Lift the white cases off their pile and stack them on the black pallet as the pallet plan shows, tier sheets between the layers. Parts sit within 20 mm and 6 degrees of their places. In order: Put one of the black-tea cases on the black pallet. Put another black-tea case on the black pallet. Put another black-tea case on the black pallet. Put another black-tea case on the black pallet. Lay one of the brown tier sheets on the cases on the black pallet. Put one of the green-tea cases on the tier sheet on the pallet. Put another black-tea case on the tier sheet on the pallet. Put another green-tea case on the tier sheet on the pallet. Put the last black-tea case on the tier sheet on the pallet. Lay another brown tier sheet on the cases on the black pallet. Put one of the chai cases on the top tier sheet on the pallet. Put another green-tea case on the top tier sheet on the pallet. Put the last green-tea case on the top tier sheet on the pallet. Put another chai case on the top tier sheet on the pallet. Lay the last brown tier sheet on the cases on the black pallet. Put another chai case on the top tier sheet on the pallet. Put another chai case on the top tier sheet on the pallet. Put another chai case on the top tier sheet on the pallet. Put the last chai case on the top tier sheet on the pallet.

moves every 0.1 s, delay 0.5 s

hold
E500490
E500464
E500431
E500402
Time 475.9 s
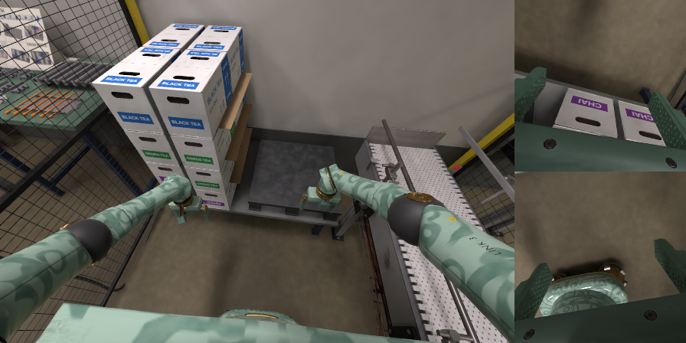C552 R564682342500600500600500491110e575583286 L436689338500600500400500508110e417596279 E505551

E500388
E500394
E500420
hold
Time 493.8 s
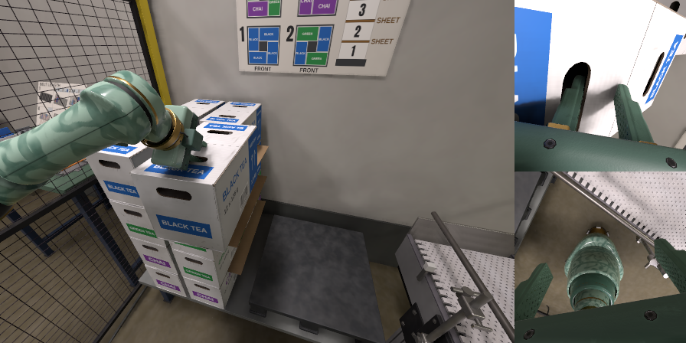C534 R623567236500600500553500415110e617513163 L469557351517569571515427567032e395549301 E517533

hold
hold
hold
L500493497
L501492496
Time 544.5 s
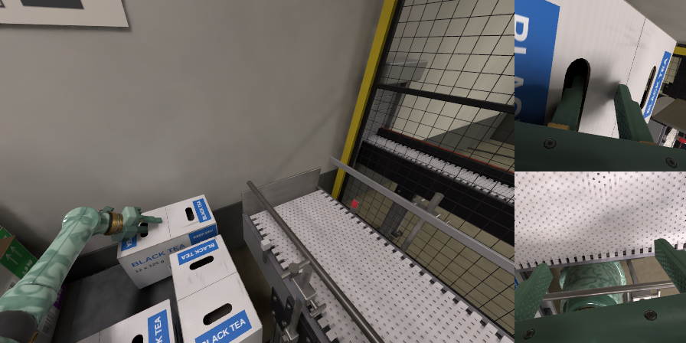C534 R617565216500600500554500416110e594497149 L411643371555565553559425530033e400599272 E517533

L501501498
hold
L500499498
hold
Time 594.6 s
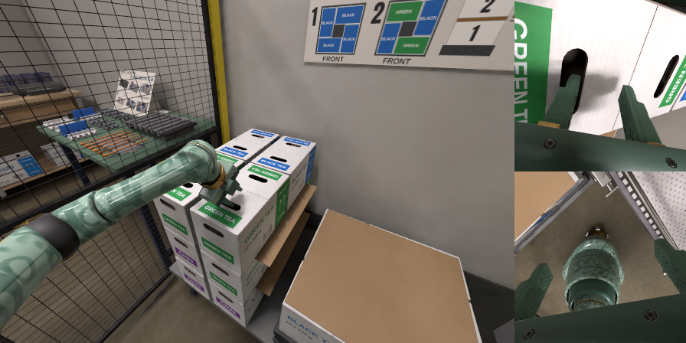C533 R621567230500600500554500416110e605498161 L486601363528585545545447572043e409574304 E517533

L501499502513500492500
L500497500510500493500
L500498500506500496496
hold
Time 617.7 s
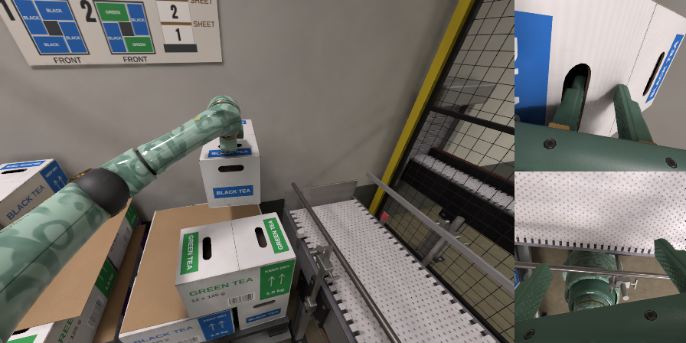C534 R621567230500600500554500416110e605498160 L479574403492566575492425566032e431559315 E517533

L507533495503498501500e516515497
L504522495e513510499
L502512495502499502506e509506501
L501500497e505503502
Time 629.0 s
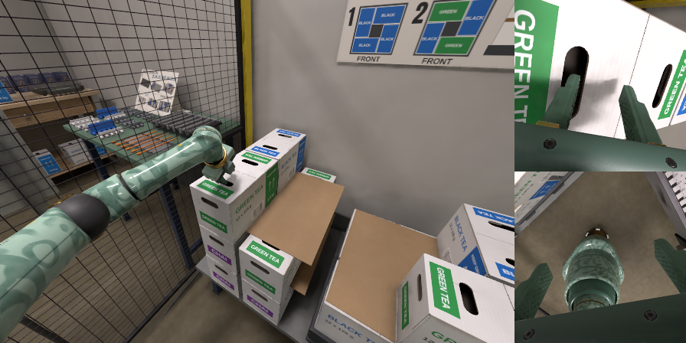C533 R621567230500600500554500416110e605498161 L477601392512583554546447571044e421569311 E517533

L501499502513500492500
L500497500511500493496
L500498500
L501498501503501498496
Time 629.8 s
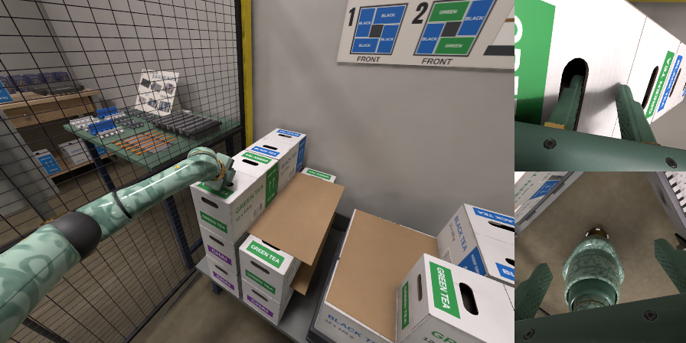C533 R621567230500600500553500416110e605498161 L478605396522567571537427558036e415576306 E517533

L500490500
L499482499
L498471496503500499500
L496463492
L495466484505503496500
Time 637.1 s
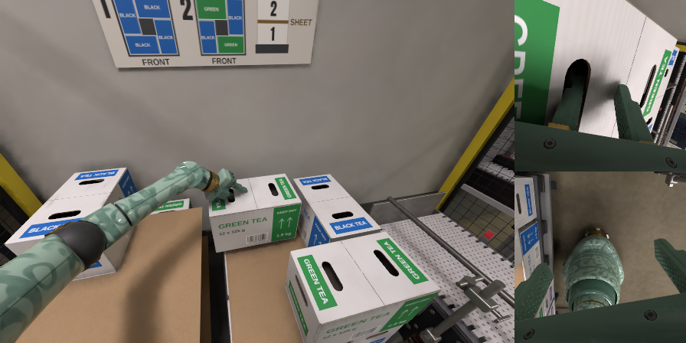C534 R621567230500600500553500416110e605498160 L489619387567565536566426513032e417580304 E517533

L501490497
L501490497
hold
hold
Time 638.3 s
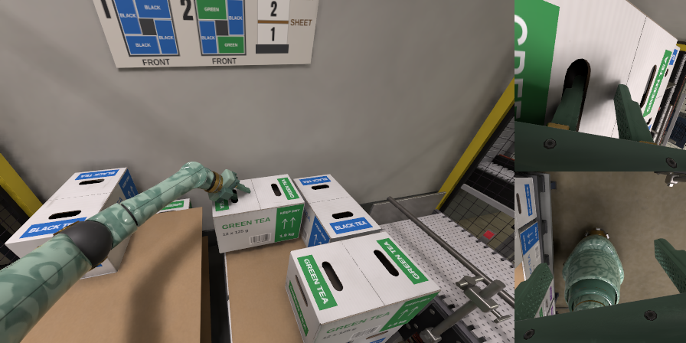C534 R621567230500600500553500416110e605498160 L492620388567565535565425514033e420580304 E517533

L499500497
hold
hold
L502501498499500503510
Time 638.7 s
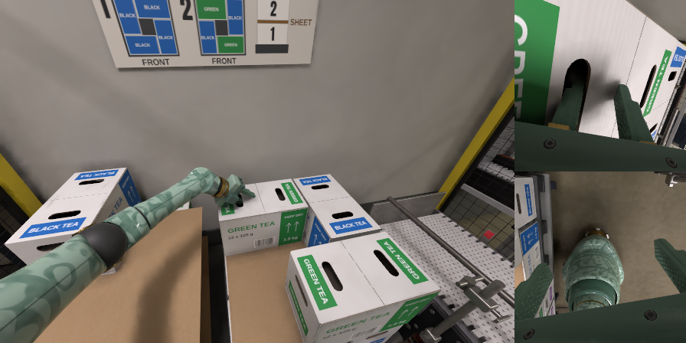C534 R621567230500600500554500416110e605498160 L496627389567565535565425515032e426583305 E517533

L502499497499501506506
L498501496498501508500
L495499495497500510500
L491492493497500514500
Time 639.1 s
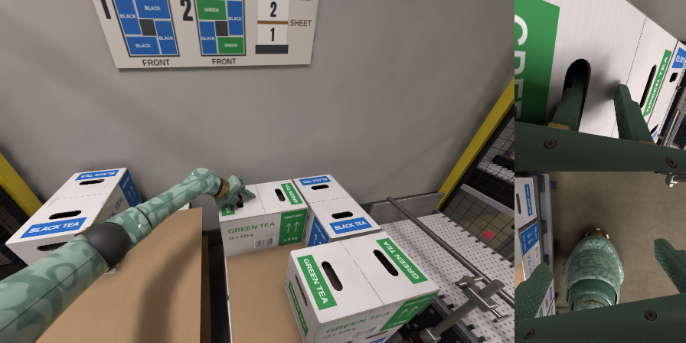C533 R621567230500600500554500416110e605498161 L496627389567566535565426515032e427583306 E517533

L485484491497500516500
L481475489498500511500
L480468487499500505500
L492467487498496502500
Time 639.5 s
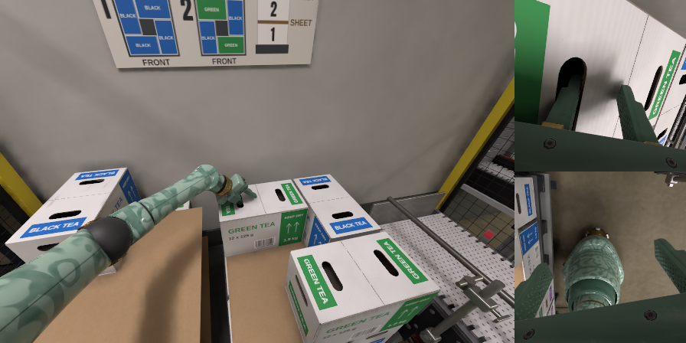C533 R621567230500600500554500416110e605498161 L496627389560573533572433517039e428581307 E517533

L508468489497491500500
L524469490497486498500
L533470491496483498500
L538471491496483498500
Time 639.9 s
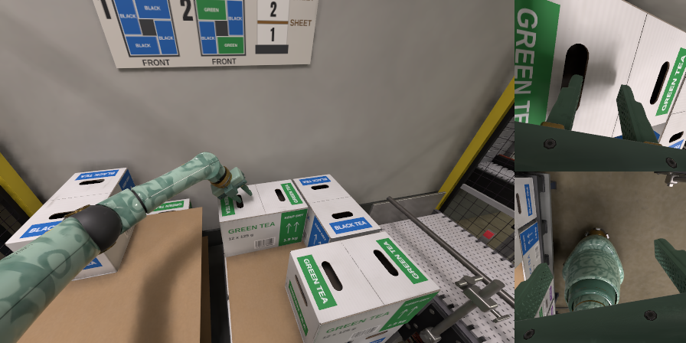C533 R621567230500600500554500416110e605498161 L490619385547583531582446519038e424574309 E517533

L539472492496482498503
L539473492496482497500
L539472493497482497500
L538473493497482498500e537478508
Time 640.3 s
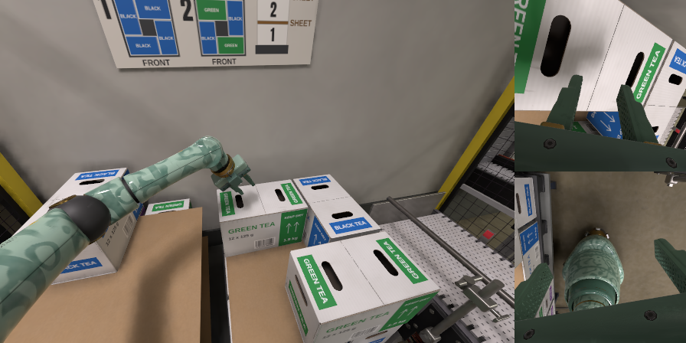C533 R621567230500600500554500416110e605498161 L496606381543583535577446533038e420569310 E517533

L537476493497483498500
L530485496497486498500
L521493500498491498503
L510497501499496499500
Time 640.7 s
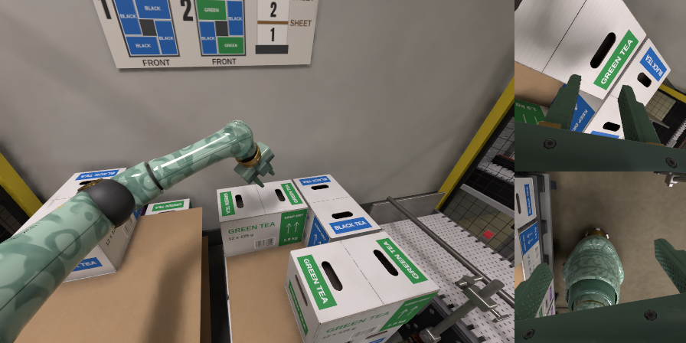C533 R621567230500600500554500416110e605498161 L512594378536584540564446555041e432563315 E517533

hold
hold
hold
L500500499
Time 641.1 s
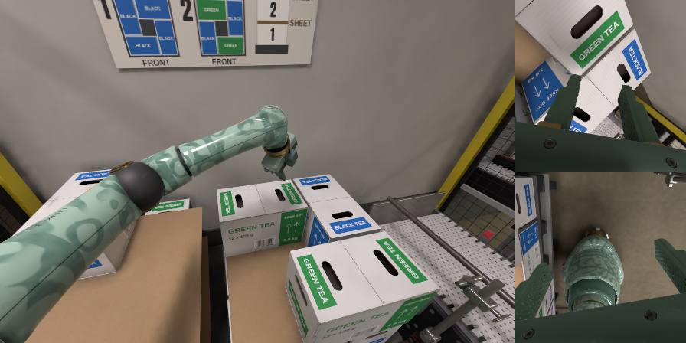C533 R621567230500600500554500416110e605498161 L526586376529585544548447570044e447555317 E517533

hold
hold
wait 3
L499501501
L499502501
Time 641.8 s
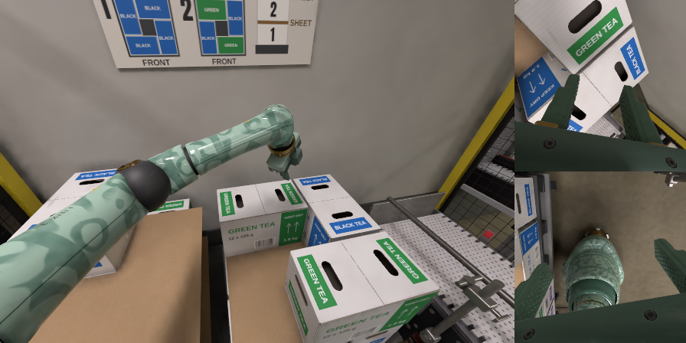C533 R621567230500600500553500416110e605498161 L528585376528585544546447571044e451554317 E517533

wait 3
B500500502
B500502509
B499505520
B499507532
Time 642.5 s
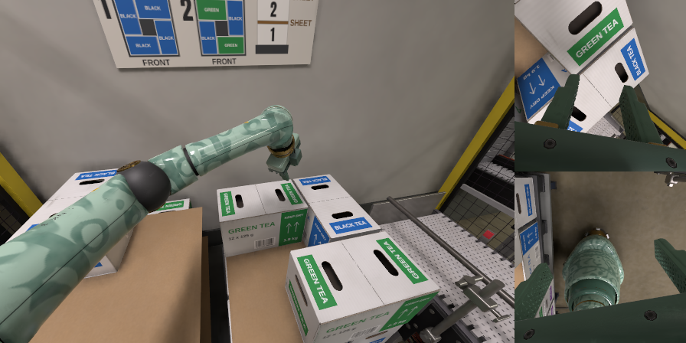C533 R621567230500600500554500416110e605498161 L528586377528585544546447571044e451555317 E517533

B499509543
B498512553
B497514561
L498499500 B497515568
B497516574
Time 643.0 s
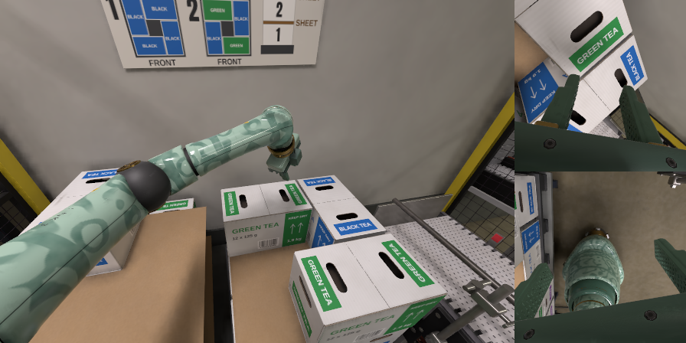C533 R621567230499600500554500416110e604498161 L528586376528585544547448571044e450555317 E517533

B497517577
B497518579
B496518580
B496517578
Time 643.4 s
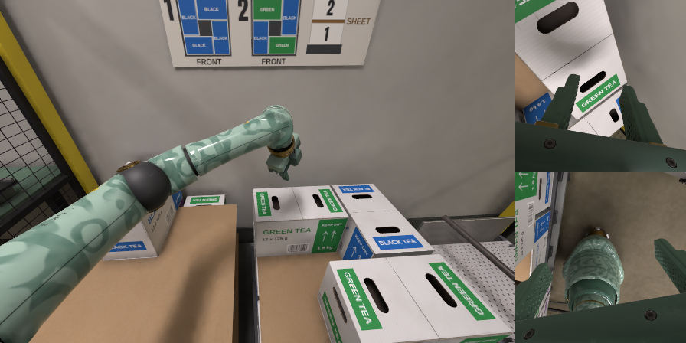C533 R621567230499600500554500416110e605498161 L528586376528585544546448571044e451555317 E517533

B497517574
B497516569
B497514563
B498512555
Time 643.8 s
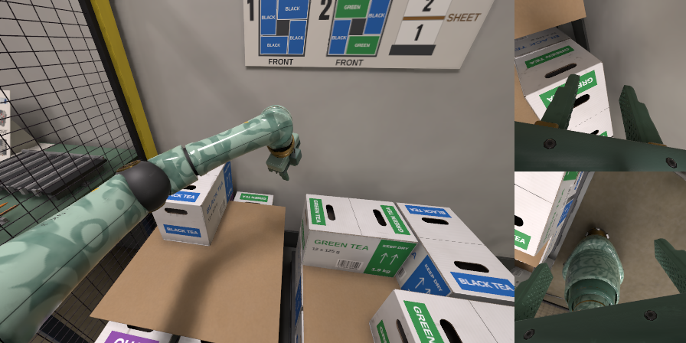C533 R621567230500600500554500416110e605498161 L528586377528585544546447571044e451555317 E517533

B499510545
B499508534
B499505523
B499502512
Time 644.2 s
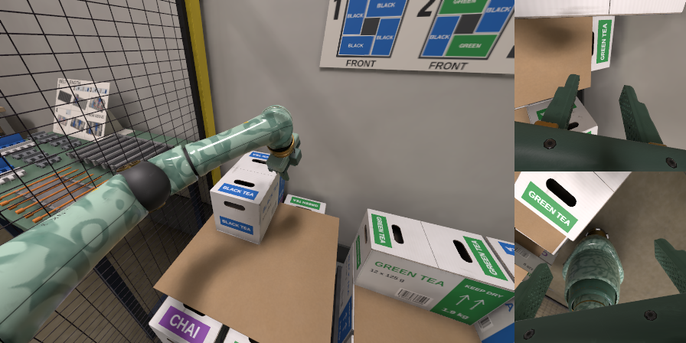C533 R621567230500600500553500416110e605498164 L528586377528585544546447571044e447555316 E517533

hold
hold
hold
hold
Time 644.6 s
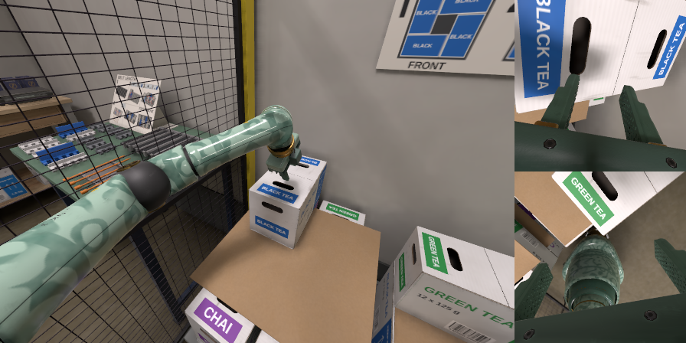C533 R621567230500600500553500416110e605498161 L528586377529585544546447571044e451555317 E517533

hold
L505506504
L510513509500499499500
L510518511
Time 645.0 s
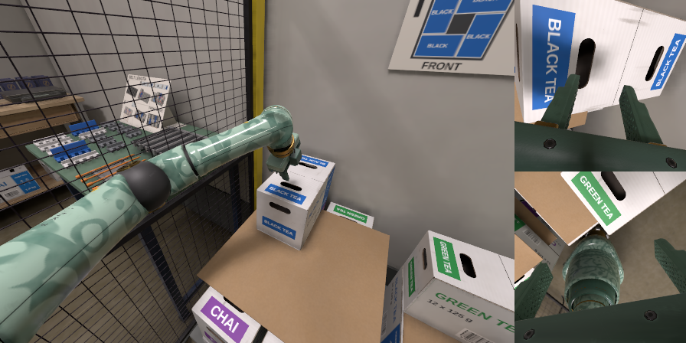C533 R621567230500600500554500416110e605498161 L528586377528585544546447571044e451555317 E517533

L508517509
L504511506
hold
hold
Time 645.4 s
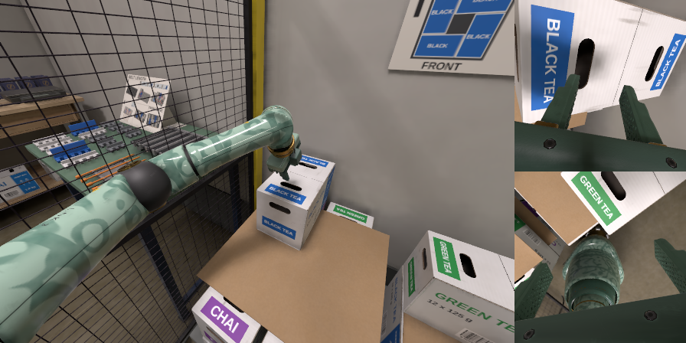C533 R621567230500600500554500416110e605498161 L529587377529585544547447571044e452555317 E517533

hold
L501504502
L503509505
L504511506
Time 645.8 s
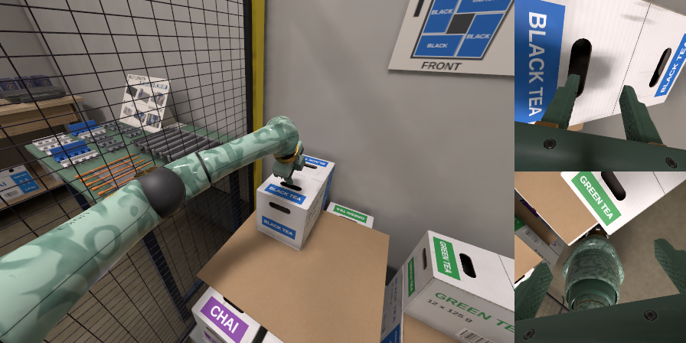C533 R621567230500600500554500416110e605498161 L532594381529585544546447572044e458557316 E517533

L503511506
L504510506
L505509507
L505508507
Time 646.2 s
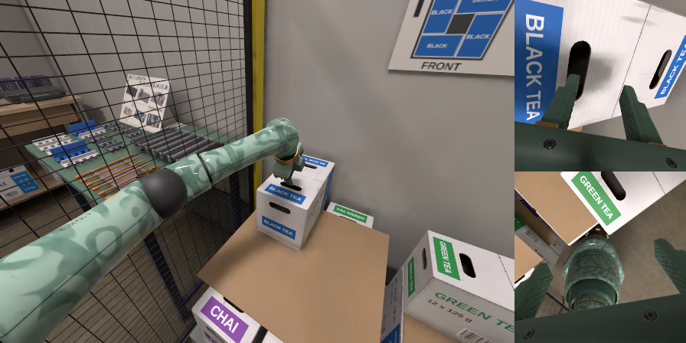C533 R621567230500600500553500416110e605498161 L533595382529585544545447572044e458557315 E517533

L504508507501500500500
L504508507504499498500
L503508506507499496500
L503507506511500493500
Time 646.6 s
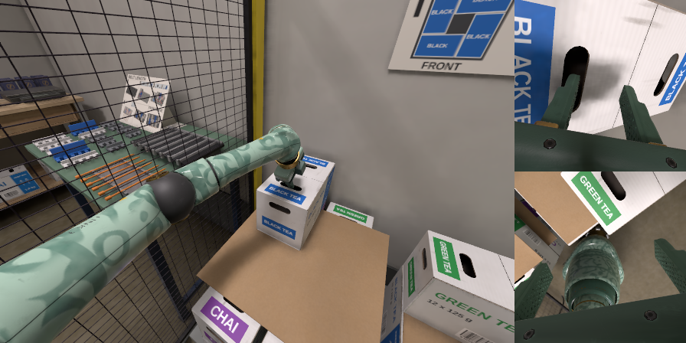C533 R621567230500600500554500416110e605498161 L534600384529585544545447572044e463559314 E517533

L503505506514500491496
L501500502513500492500
L500497500510500493496
L501498500506501496500
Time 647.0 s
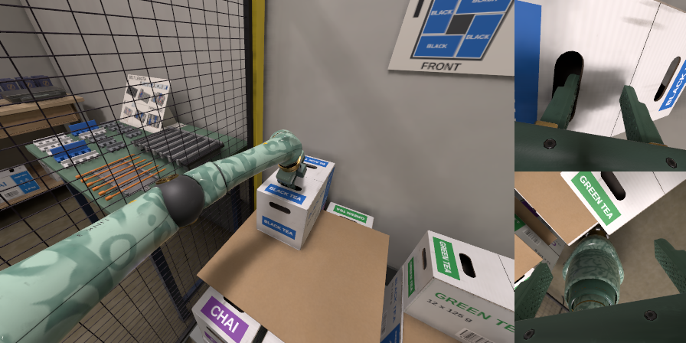C533 R621567230500600500554500416110e605498161 L536603388529584546545445571045e467559313 E517533

L501498500503501498496
hold
L501497501503500498496
hold
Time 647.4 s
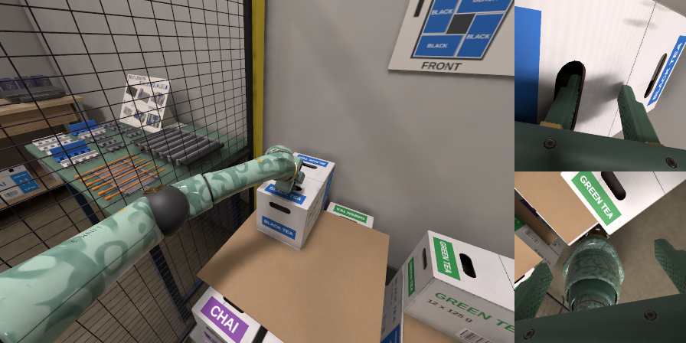C533 R621567230500600500554500416110e605498161 L537606389538570561537428559037e458566314 E517533

hold
L500490500
L500482499502500498496
L498473497
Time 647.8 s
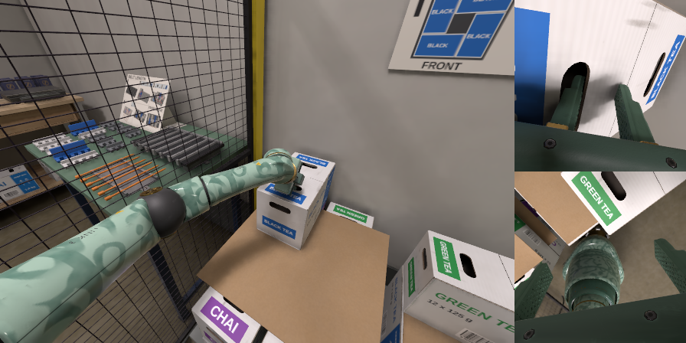C533 R621567230500600500554500416110e605498161 L537606389539569562537427558034e456567313 E517533

L497464493
L497457490506500497500e483488505
L498449485506499496500e484485506
L500444482505498496500e488483505
L502441480505497496500e493482504
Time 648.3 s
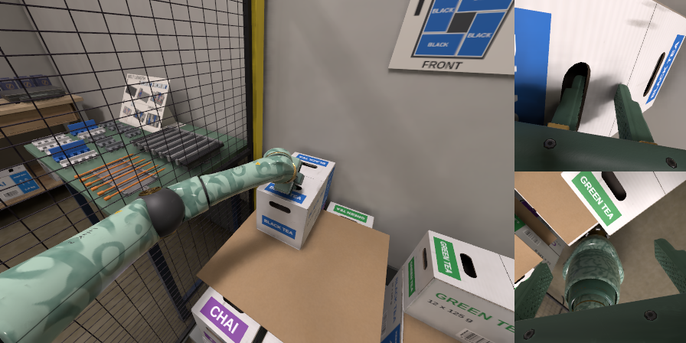C534 R621567230500600500554500416110e605498160 L537605389539569562537427558033e456567313 E517533

L503444480505497496500e495482503
L504450480505498496500e497482503
L503460484505499496500e497487502
L502470488506499496500e497493501
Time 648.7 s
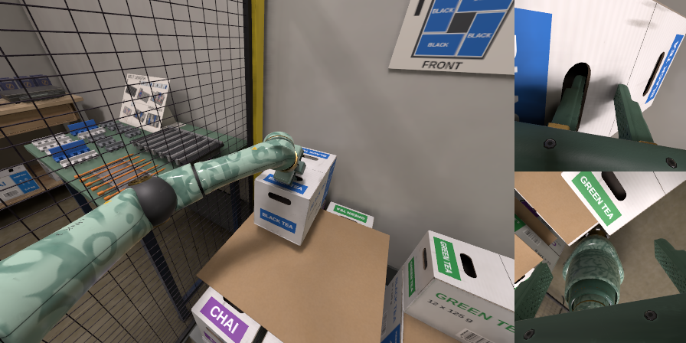C534 R621567230500600500553500416110e605498160 L535592384537570561537429560032e452561315 E517533

L500481494505499497500e496498500
Le497499500
hold
hold
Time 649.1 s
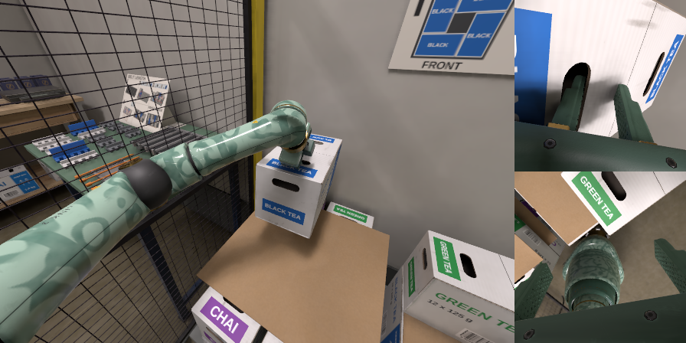C534 R621567230500600500554500416110e605498160 L536572376533570563533429562032e452552316 E517533

L499491498505500498500
L500491497505500497500
L499492497505500497500 B498499499
B494496496
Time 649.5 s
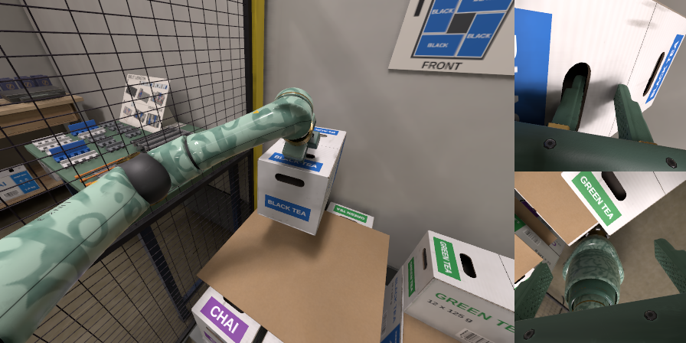C534 R621567230500600500553500416110e605498160 L537567374534569564532428561032e452550317 E517533

B487492492
B480487487
B473483483
L501492496503500498500 B467480479
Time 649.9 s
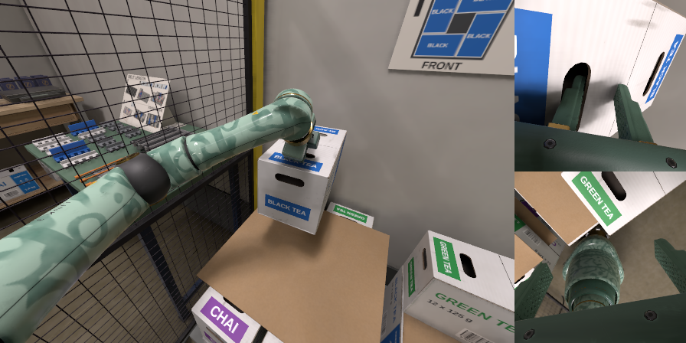C534 R621567230500600500554500416110e605498160 L537567374534567565531426560032e452551317 E517533

B462477476
L499492497504500498500 B459474474
B456472472
B454472471
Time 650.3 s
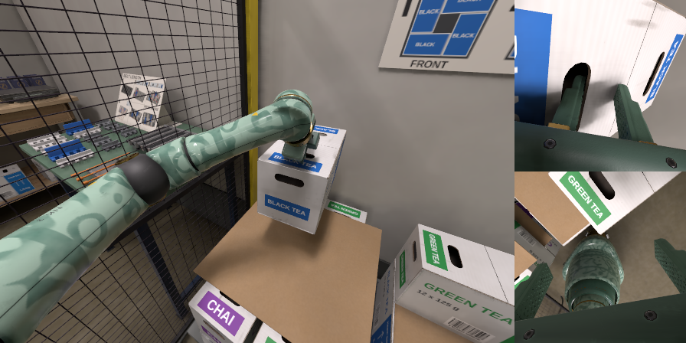C534 R621567230500600499554500416110e605498160 L537567374534567566531426559032e452551316 E517533

B453471470
B453471471
B455473472
B458475473
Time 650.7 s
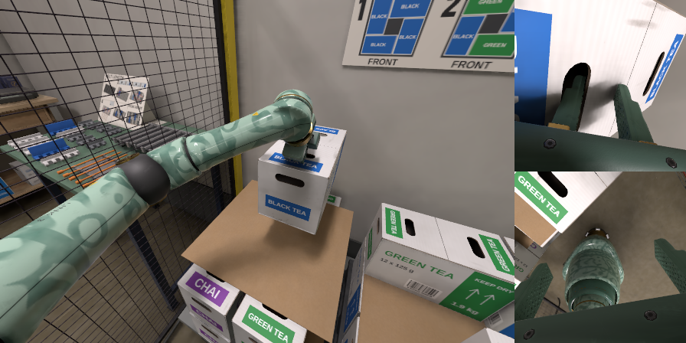C534 R621567230500600500553500416110e605498160 L537567374534567566531426560032e452551316 E517533

L498493498504500498500 B462476476
B467479480
B473483483
B480487487
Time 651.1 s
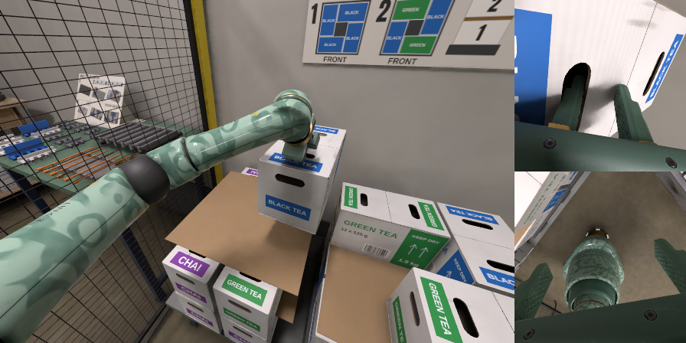C534 R621567230500600500553500416110e605498160 L537567374534567566531426560032e451551317 E517533

L497494500 B487491491
B494496496
hold
hold
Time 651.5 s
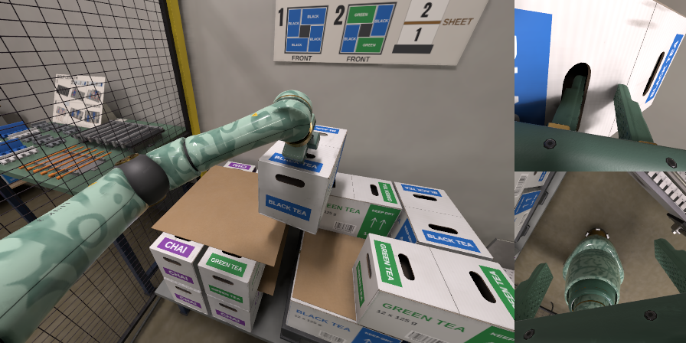C533 R621567230499600500554500416110e604498161 L537567374535567566531425559032e451551317 E517533

L499489492
L502483484503498498500
L504479474503496498500
L506480467505494497500
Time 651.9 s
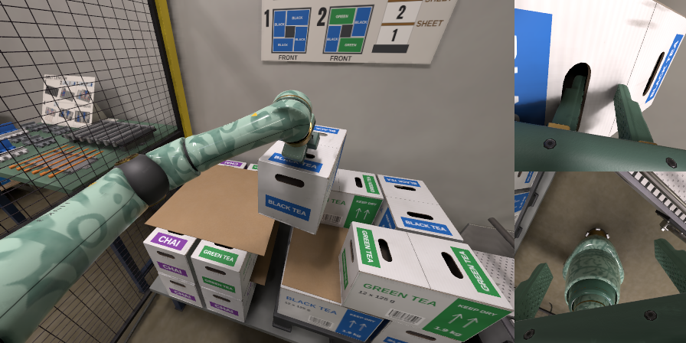C533 R621567230499600500554500416110e604498161 L537567374535567566531425559032e451551317 E517533

L507490463505494496500
L508503464504495496500
L507521470503496497500
L507534477503497498500
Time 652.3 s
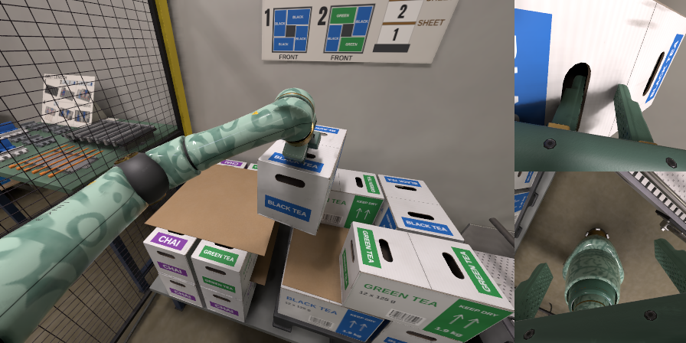C534 R621567230500600500554500416110e605498160 L537565371532568566530426560032e452550317 E517533

L506542484503498499500e504522497
L504544489
L503544493503499500500
L503544494
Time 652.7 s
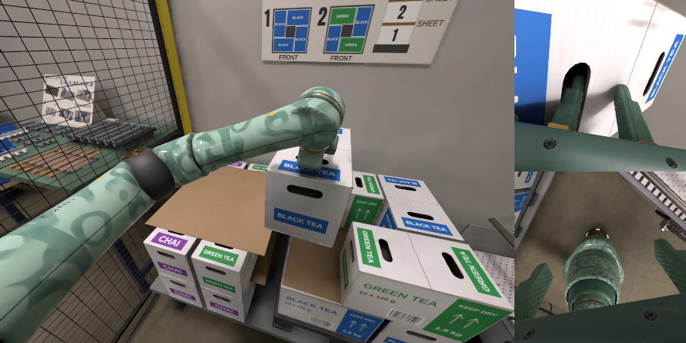C533 R621567230500600500553500416110e605498161 L539563358526567570523425563032e456549316 E517533

L504544496
L504543497502499501500
L503540498
L503536498
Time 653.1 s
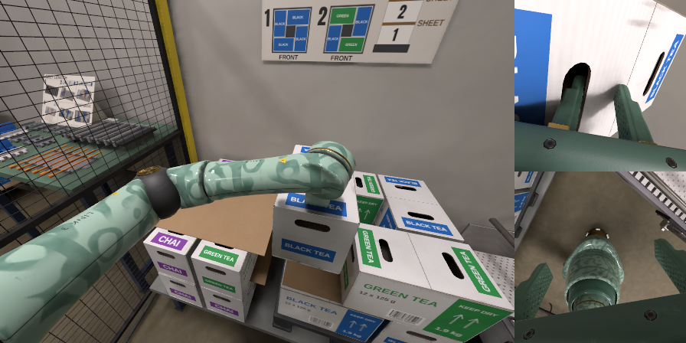C534 R621567230500600500554500416110e605498160 L542582351524566571519425563032e458558315 E517533

L502525498
L501514497e506503498
L500502498e504499500
Le502500500
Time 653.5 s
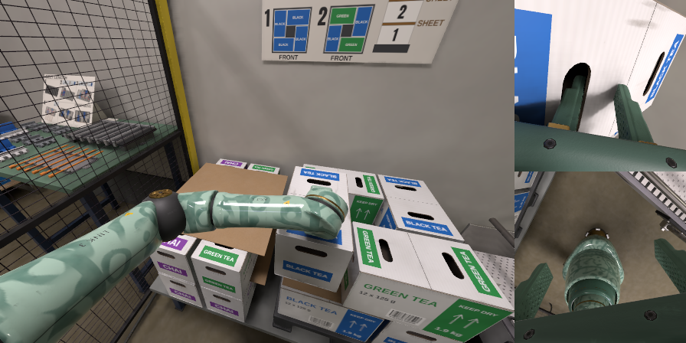C534 R621567230500600500554500416110e605498160 L545604350524566572518425563032e459569312 E517533

hold
hold
hold
L499494498
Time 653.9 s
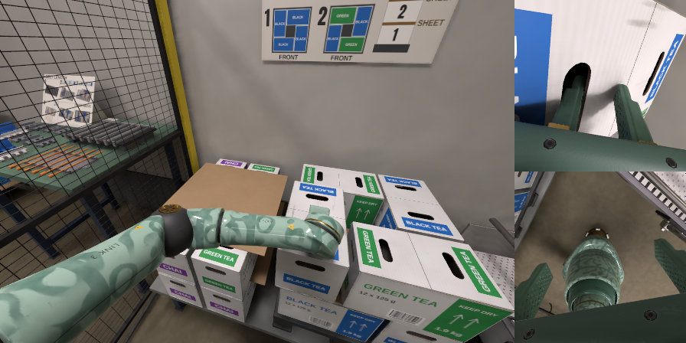C534 R621567230500600500554500416110e605498160 L546618350522567571519425564032e461574309 E517533

L502496500
L507499504
L511503506503500500500
L513506507
